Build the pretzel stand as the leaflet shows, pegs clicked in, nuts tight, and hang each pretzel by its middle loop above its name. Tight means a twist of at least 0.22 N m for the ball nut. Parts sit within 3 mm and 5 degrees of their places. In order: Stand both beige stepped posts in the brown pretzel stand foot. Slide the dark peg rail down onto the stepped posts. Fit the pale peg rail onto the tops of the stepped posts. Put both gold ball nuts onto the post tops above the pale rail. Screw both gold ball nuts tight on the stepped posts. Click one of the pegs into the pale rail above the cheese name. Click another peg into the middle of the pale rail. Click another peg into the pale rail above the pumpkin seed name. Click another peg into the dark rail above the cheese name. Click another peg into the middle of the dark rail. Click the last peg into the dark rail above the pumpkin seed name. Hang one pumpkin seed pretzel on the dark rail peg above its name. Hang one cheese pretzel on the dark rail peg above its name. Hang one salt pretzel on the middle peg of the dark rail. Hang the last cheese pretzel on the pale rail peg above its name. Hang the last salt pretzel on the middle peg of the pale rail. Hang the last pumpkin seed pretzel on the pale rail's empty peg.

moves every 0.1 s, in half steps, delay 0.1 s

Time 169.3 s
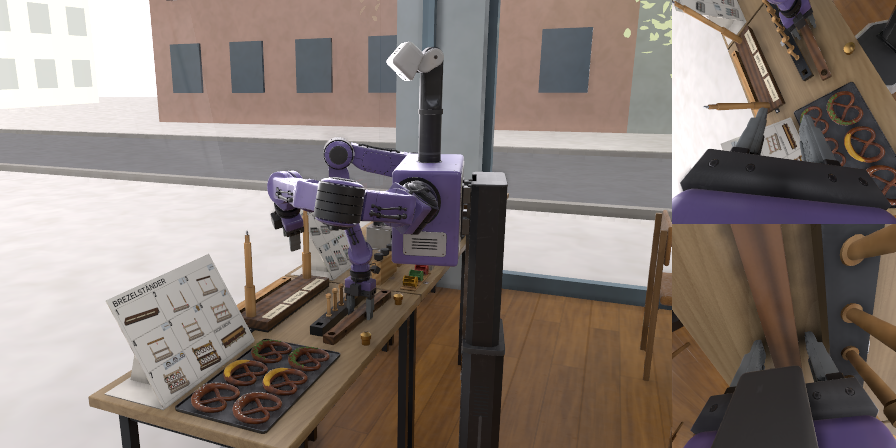C515 R518701715500600500411500546050e501564714 L469617647500581559538555426046e504566538

R500500500500500500490
R500500500500500500490
R500500500500500500490
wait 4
R500474500
R500450500
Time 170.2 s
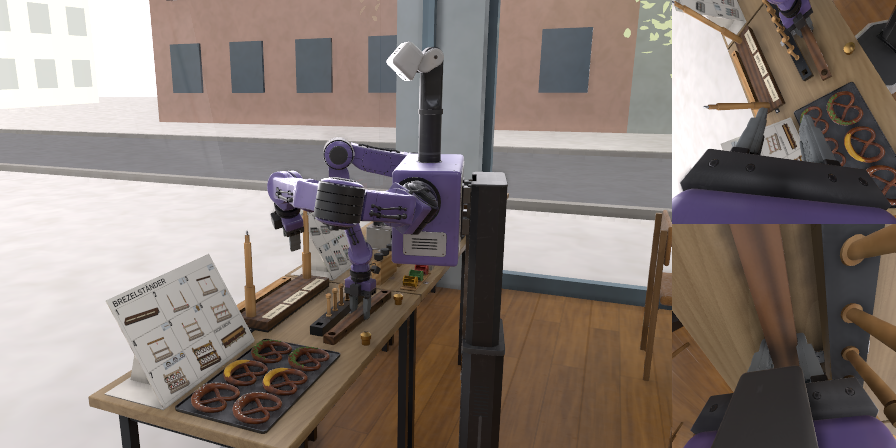C515 R518702715500600500411500546036e501564714 L469617647500581559538555426046e504566538

R507434495500498500500
R518440491500494500500
R527476496500492500500
R528512507500490500500
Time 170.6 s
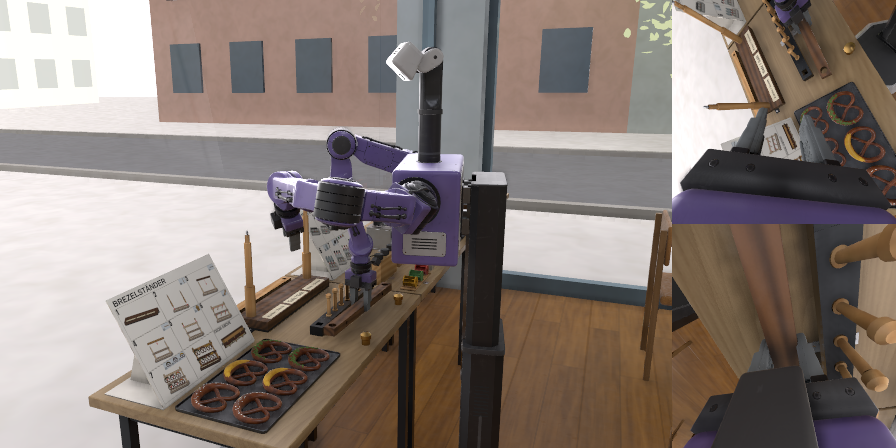C515 R519693715500600500411500545036e504555713 L469617648500581559538555426046e504566538

R517524538500492500500
R505512565500494500500
R513498572
R530490556
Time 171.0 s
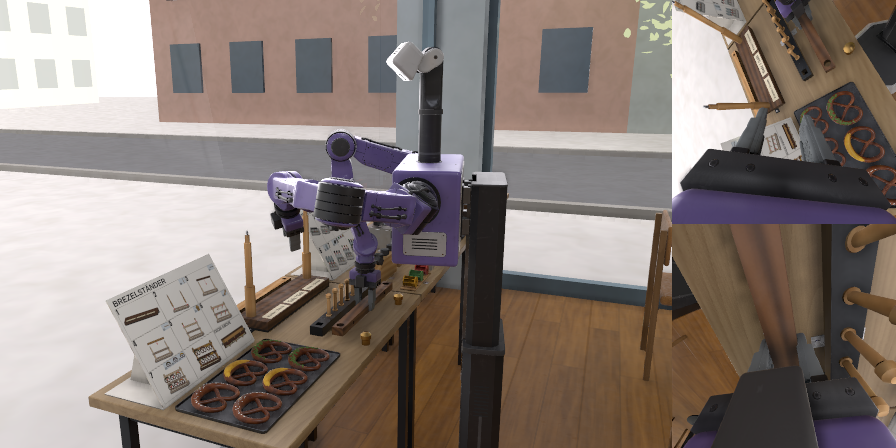C515 R522695719500600500408500540036e503558716 L469617647500581559539555426046e504566538

R539478524
R529460501
R490432493
R451410500
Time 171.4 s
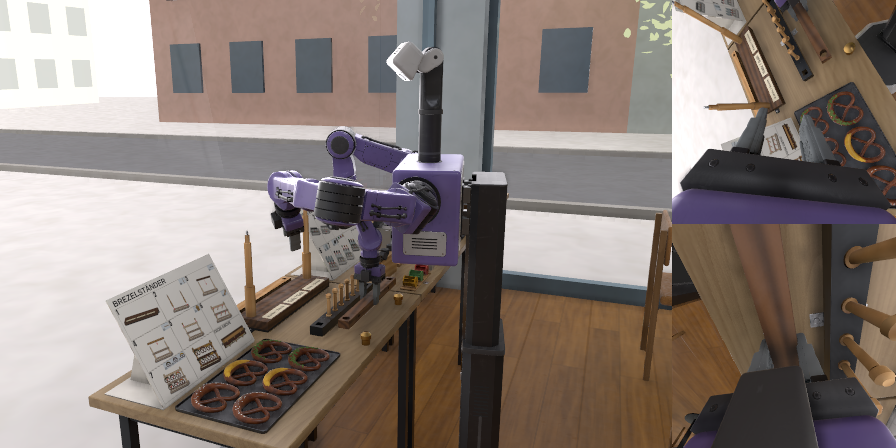C515 R526692726500600500408500540036e504556722 L469617648500581559538555426046e504566538

R417392514
R398384525
R388382531
R385382534
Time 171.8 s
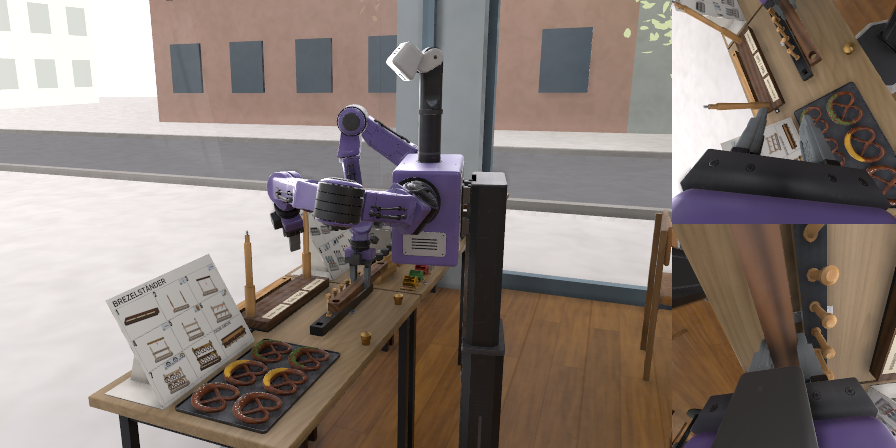C515 R516676727500600500408500540036e515537724 L469617647500581559538555426046e504566538

R383384533e582436532
R382384535e568454525
R381386536e550468521
R382386539e537482521
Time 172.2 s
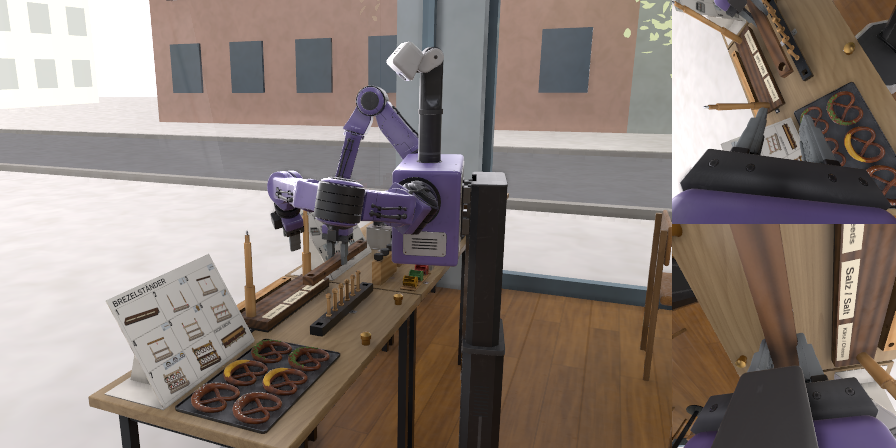C515 R497657732500600500408500540036e529525730 L469617648500581559538555426046e504566538

R381388541
R379390540
R377390539
R377392539
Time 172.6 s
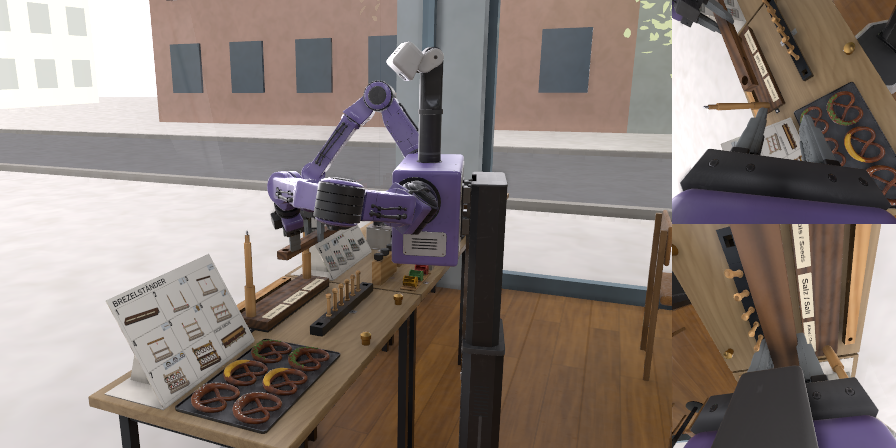C515 R477639739500600500408500540036e534523734 L469617648499581559538555426046e504566538

R379398540
R386410539
R408440532
R435476523
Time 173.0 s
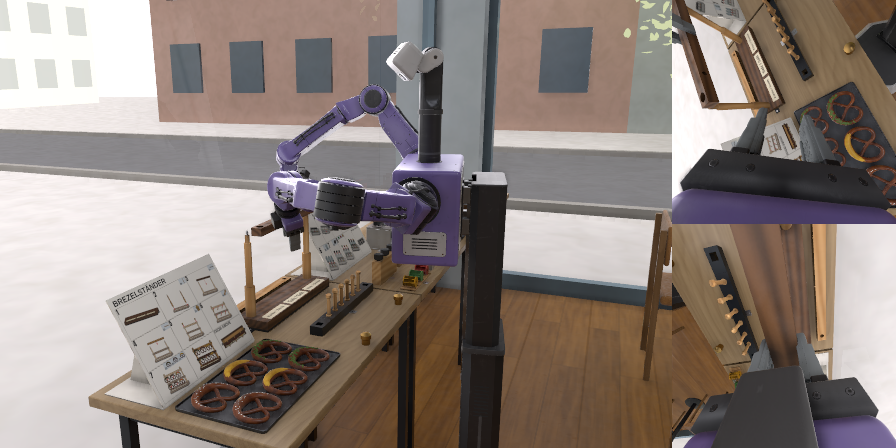C515 R457622745500600500408501540036e530526736 L469617648499581559538555426046e504566538

R464510513
R484528505
R496524500
R501514498
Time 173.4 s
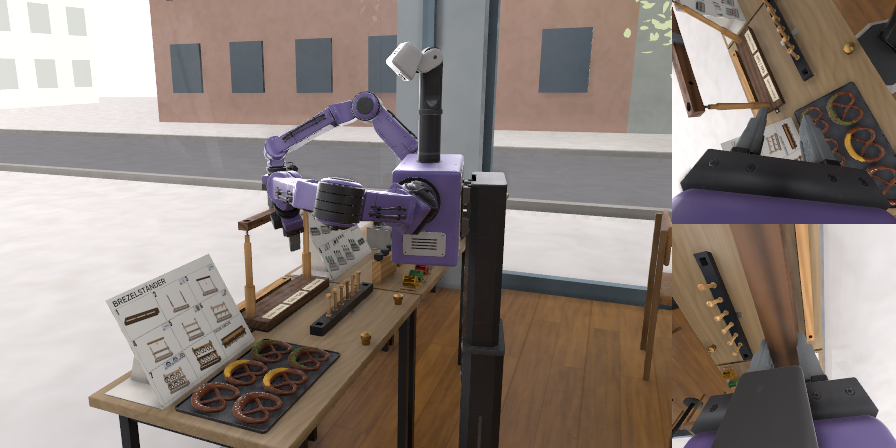C515 R449621748500600500408500540036e524531737 L469617648500581559538555426046e504566538

hold
hold
hold
R501510498
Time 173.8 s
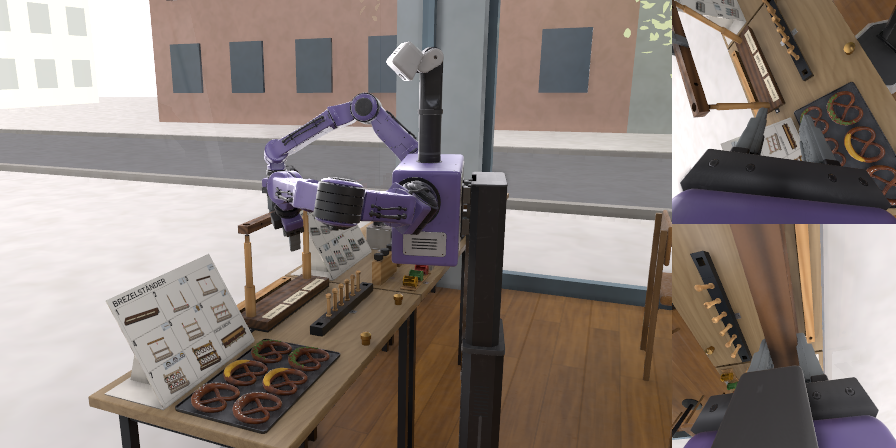C515 R449623748500600500408500540036e524532737 L469617648500581559538555426046e504566538

R501522498
R501536498
R500542500
R500538500
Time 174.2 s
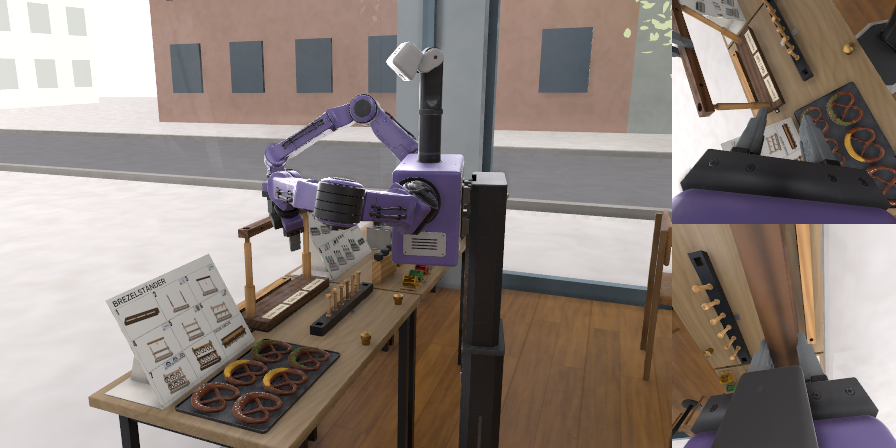C515 R449627748500600500408500540036e523533737 L469617648500581559538555426046e504566538

R500530500
R501520498
R503516499
R503510499
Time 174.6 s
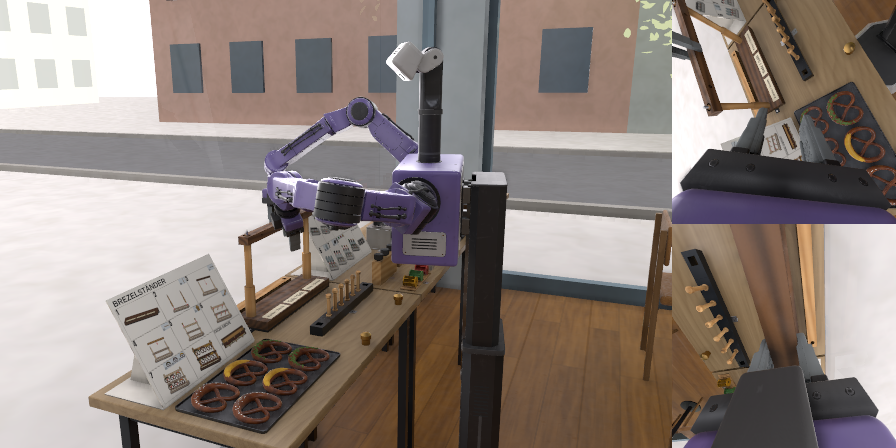C515 R448632748500600500408500540036e521535737 L469617648500581559538555426046e504566538

hold
hold
hold
R500522500
R500544500
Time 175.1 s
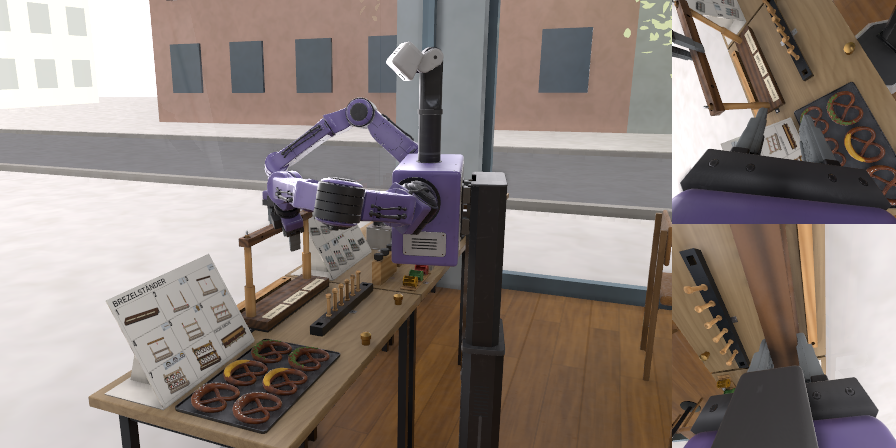C515 R449634748500600500408500540036e520536738 L469617648500581559538555426046e504566538

R500568500
R500576500
R500578500
R503578499
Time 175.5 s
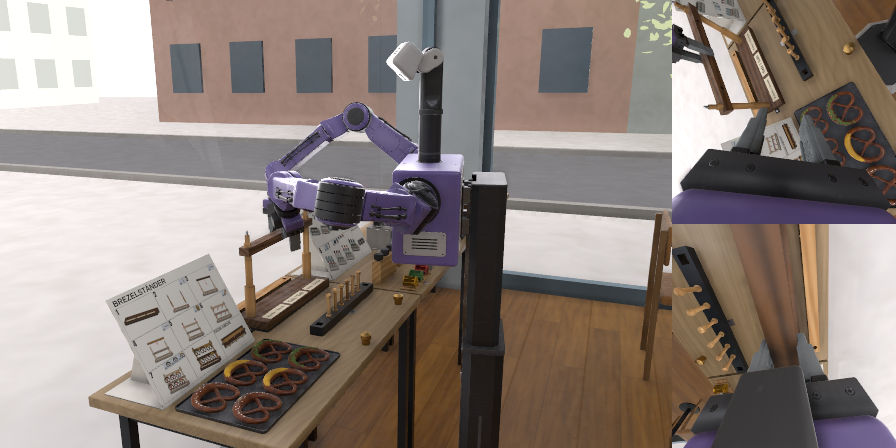C515 R448643748500600500408500540036e517540738 L469617648500581559538555426046e504566538

R503578499
R501580498
R500576500
R500572500
